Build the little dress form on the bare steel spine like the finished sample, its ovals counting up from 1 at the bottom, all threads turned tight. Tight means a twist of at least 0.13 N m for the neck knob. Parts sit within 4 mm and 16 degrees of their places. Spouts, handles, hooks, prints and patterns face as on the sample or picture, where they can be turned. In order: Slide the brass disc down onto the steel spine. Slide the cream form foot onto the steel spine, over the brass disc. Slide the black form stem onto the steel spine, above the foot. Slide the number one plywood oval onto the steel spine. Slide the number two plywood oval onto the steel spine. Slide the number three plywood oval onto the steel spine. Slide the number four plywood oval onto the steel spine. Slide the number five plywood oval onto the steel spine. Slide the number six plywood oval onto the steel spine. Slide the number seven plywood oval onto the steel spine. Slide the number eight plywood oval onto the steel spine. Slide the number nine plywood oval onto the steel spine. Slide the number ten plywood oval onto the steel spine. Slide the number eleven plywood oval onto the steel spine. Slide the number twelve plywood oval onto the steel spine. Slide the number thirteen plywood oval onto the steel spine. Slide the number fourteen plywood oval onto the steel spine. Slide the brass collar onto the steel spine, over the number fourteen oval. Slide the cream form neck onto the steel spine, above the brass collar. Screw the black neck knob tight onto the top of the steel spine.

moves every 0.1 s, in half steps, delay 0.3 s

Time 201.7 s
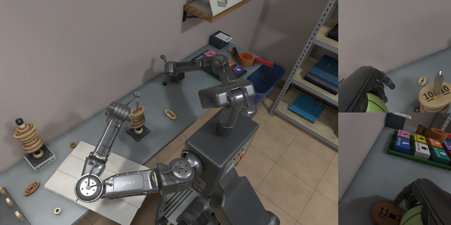C548 R528777578479593531583500556027t516517624i515575625m506544567r491540559l479540554e583707524 L463730450526593527573500431044t516494624i515413625m506457574r490460566l479460559e448710349

R488444473502488501500 L456520465496498505500i500505500
R476432441500468500500t501511498m500501498r500501499 L434528446493496506500
R466432419500456500500 L421536436493496506500t501494500i501506500m500500498r500500499l500500499
R462434408500452500500 L416538434493496506500t500499500i500502500m500499500r500500501l500501500
R459440407500450500500r500502499l500501499e528462495 L416538434492494507500t500495500i500507500m500500499r500500499l500500499
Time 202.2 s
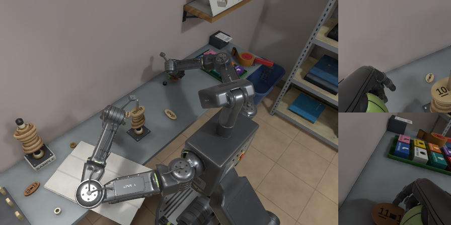C548 R526769574477593530579500562027t515517625i515575625m506544564r490541557l478541552e585704524 L456734445523594525574500432036t515488624i515418625m506457574r490460566l479460559e449711344

R459442407500450500500e519462493 L418536435492494507500t500501500i500498500m500500501r500500501l500500501
R459442407498450499500e514468493 L417536436492496507500t500501500
R459442407498450499500e510470492 L417538436490496507500i500496500
R459442407499450502500e505468489 L417538436490494507500
R459442407499450502500e500470489 L417538436492494507500
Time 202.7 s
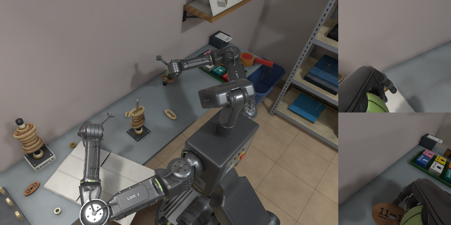C548 R514751548466593517543499590027t515517624i515575625m506545563r490543556l478542551e593693523 L432744427517597520577500436030t515485624i515423625m506456574r490460566l479461559e456714328

R459440407498450499500e496472489 L418538435492494507500
R458442409498452499500t502512499i501489499e490472489 L417538436492494507500
R458442409497452501500e486472487 L417536436492496507500
R458442409499450502500e484474486 L419536437492496507500
R458442409500450500500e478476486 L419538437492494507500
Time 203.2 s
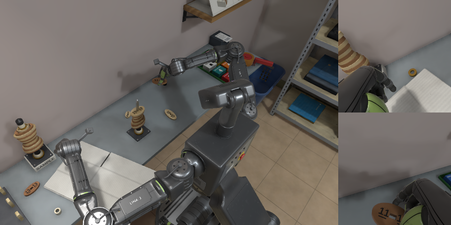C548 R502735522463593499497499600027t515517624i515575625m506545563r490543556l478542551e594684520 L409754409511599512580499439033t515486624i515420625m506456574r490460566l479461560e460715322

R457442406498450499500e472478485 L417538436492494507500
R456442408497450501500e468480483 L417538436492494507500
R458442409499450502500e464482482 L419536437491494509500
R464448420499456502500e464484482 L430532447492496507500
R471462439499468502500 L447524461493498506500
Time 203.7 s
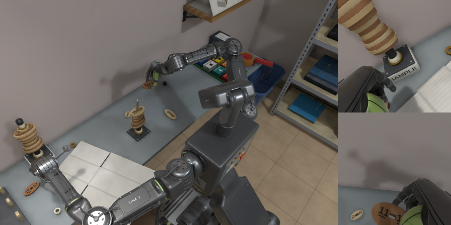C548 R490718495468593482451500587027t517518625i515575625m506545563r490543556l478542551e588677516 L385764391504600506582500443033t515486624i515420625m506456574r490460566l479461560e459716322

R483478464499480502500 L469514477
R496492485
L501498498499498502500
hold
L502500501
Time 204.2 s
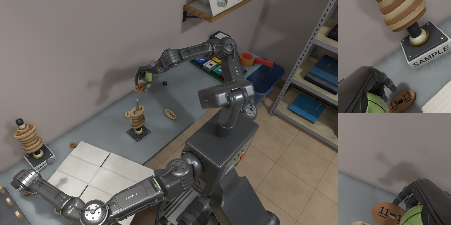C548 R482708478474593473427499568027t517518625i515575625m506545563r490543556l478542551e580673512 L370771379500600500584500445033t515486624i515420625m506456574r490460566l479461560e456719329

hold
hold
R503502503 L501500503
hold
R503502503
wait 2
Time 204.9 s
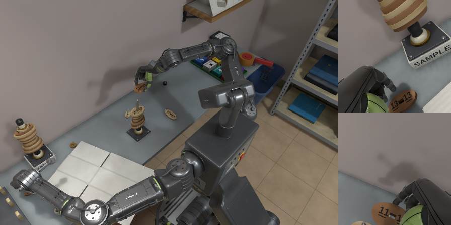C548 R482708478474593473427499568027t517518625i515575625m506545563r490543556l478542551e580674512 L370771380500600500584500446033t515486624i515420625m506456574r490460566l479461560e456719329

R499502488
R494502475
R487504455501498498500
R483508444
R486510452498500499500
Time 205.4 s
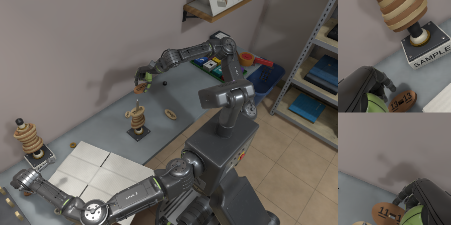C548 R482708477474593473427499568027t517518625i515575625m506545563r490543556l478542551e579674512 L370771380500600500584500446033t515486624i515420625m506456574r490460566l479461560e455719329

R492510470
R498506486 L504498502
hold
hold
hold
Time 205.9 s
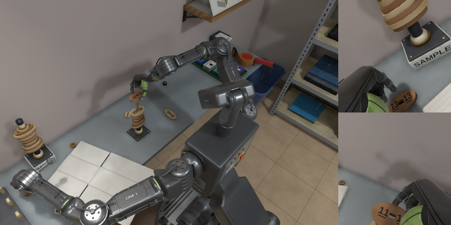C548 R478710466475593472427501568027t517518625i515575625m506545563r490543556l478542551e571671507 L370771380500600500584500446033t515486624i515420625m506456574r490460566l479461560e455719329

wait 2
R502506501
R501510503t500511498e503498499
R501512503
R502512501
R502512501
R504512502 L502500501
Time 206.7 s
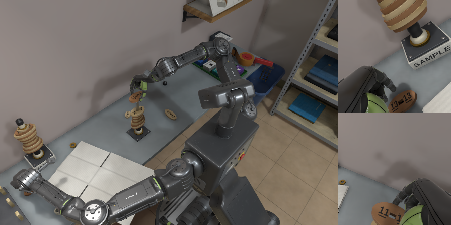C548 R478711466475593472427501568027t517518625i515575625m506545563r490543556l478542551e571671507 L370771380500600500584500446033t515486624i515420625m506456574r490460566l479461560e456719329

R504510500
R503510499501500503500
R502510501
R504510502500500500500
R504512502
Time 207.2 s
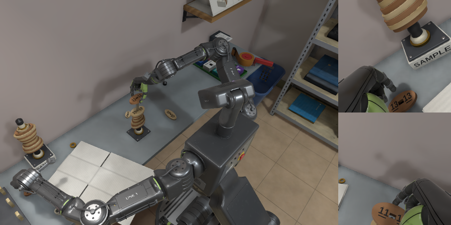C548 R478714466475593472427500568027t516518625i515575625m506545563r490543556l478542551e570672508 L370771380500600500584500446033t515486624i515420625m506456574r490460566l479461560e455719329

R502512501
R502510501
R502510501
R502510501
R503508499
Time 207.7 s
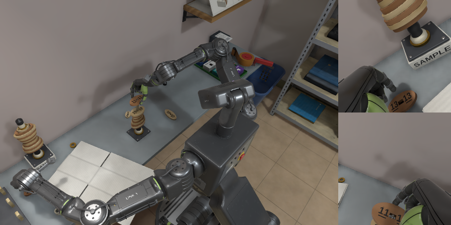C548 R478717466474593473427500568027t516518625i515575625m506545563r490543556l478542551e570673508 L370771380500600500584500446033t515486624i515420625m506456574r490460566l479461560e455719329

hold
R504502502
hold
hold
R502516501
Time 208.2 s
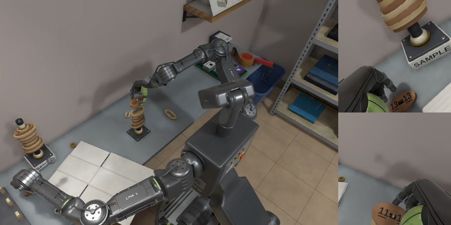C548 R478719466475593473427500568027t516518625i515575625m506545563r490543556l478542551e570674508 L370771380500600500584500446033t515486624i515420625m506456574r490460566l479461560e455719329

R502534501
R502552501
R504562502e490520507
R504550500
R503532499
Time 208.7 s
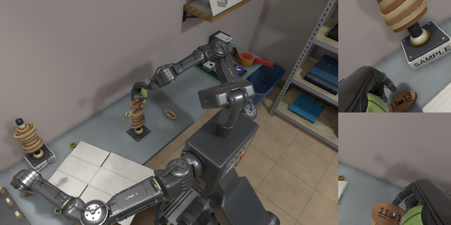C548 R478722466475593473427500568027t516518625i515575625m506545563r490543556l478542551e569676509 L370771380500600500584500446033t515486624i515420625m506456574r490460566l479461560e455719329

R503516499
hold
hold
hold
hold
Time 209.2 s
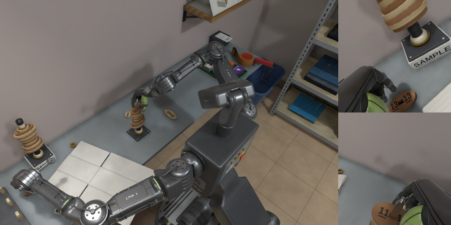C548 R478733466475593473427500568027t516518625i515575625m506545563r490543556l478542551e567680511 L370771380500600500584500446033t515486624i515420625m506456574r490460566l479461560e455719329

hold
R502500501
hold
R502500501
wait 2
R504500502t500506499i500494499
Rt500501500i500499500
Rt500498500i500502500
R505500504t500496500i500504500
R515492515t500491500i501509500m500499503r500499502l500499501
R531486529t499492500i500508500m500500506r500496504l501497503
R553494548t499495500m500498507r500499505l500498504
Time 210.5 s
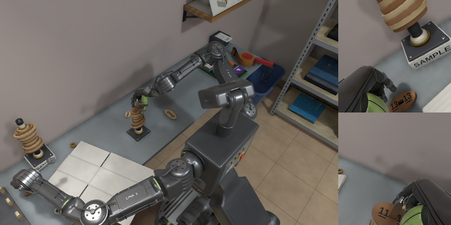C548 R478733466475593473427500568029t516516625i515576626m506545563r490543556l478542551e567680511 L370771380500600500584500446033t515486624i515420625m506456574r490460566l479461560e455719329

R571512562500502500500t499496500i500505500m500500506r500499503l501498506e585514536
R577542559500504500500t500485500i500515500m500500505r500501505e586524534
R575564547500506500500t500481498i500519498m500501504l501500504
R573576542500506500500t500484498l500500502
R572578541500506500500r500500502l500500502
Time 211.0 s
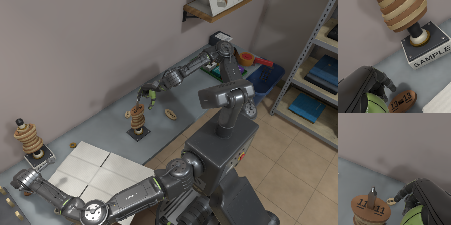C548 R488732476474593473427500569042t515508625i515586626m506543570r490541560l478540555e581681517 L370771380500600500584500446033t515486624i515420625m506456574r490460566l479461560e455719329

R572578541500508500500
R572578541500508500500r500499501e577550510
R572576539501506498500r500499501
R569572537501506498500
R555560529
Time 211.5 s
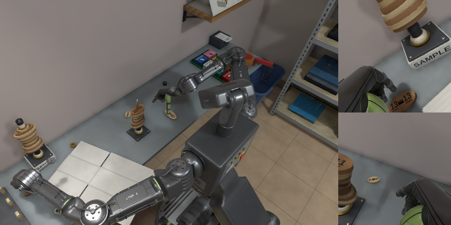C548 R508752488472593474432500573069t515488623i515601625m506544574r490541565l478539559e602695524 L370771380500600500584500446033t515486624i515420625m506456574r490460566l479461560e455719329

R539542520500504500500
R519520511
hold
hold
R500502500
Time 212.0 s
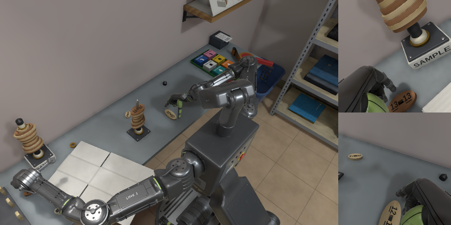C548 R524769497471593476435500576069t515488623i515601625m506544574r490540566l478539560e620707523 L370771380500600500584500446033t515486624i515420625m506456574r490460566l479461560e455719329

hold
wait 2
R493516506
R485532509
R489538506
R495534502e487508505
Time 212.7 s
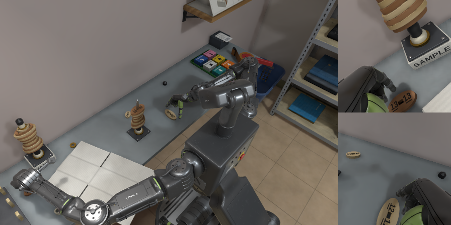C548 R524769497471593476436500576069t515488623i515601625m506544574r490540566l478539560e621707523 L370771380500600500584500446033t515486624i515420625m506456574r490460566l479461560e455719329

R499520502
Rt500509501i500497500
R502504501i500497500
Rt500508501i500498500
Rt500503501i500503499
